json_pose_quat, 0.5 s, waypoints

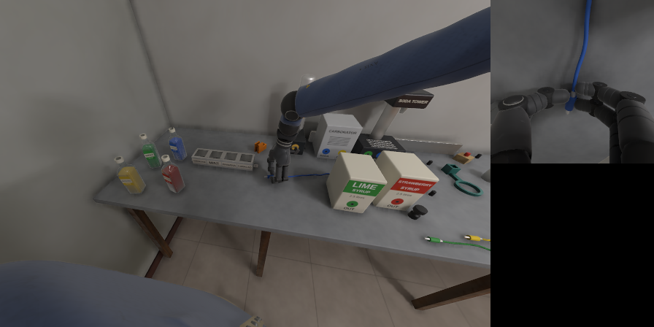R 642 257 23, -9 8 -99, -65 -76 0, 6, tips 0 -16 158, 15 13 159, -15 14 160. Base. Head 35 40. Camera 126 49 567, 62 44 -65, 58 -81 0
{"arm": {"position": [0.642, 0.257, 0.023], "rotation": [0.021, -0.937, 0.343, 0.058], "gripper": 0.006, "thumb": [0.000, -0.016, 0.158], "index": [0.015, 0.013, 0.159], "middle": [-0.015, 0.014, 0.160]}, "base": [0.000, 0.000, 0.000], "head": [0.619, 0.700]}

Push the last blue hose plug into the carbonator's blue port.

{"arm": {"position": [0.648, 0.253, 0.076], "rotation": [0.033, -0.861, 0.505, 0.054], "gripper": 0.000, "thumb": [0.000, -0.010, 0.155], "index": [0.015, 0.011, 0.158], "middle": [-0.015, 0.006, 0.157]}}
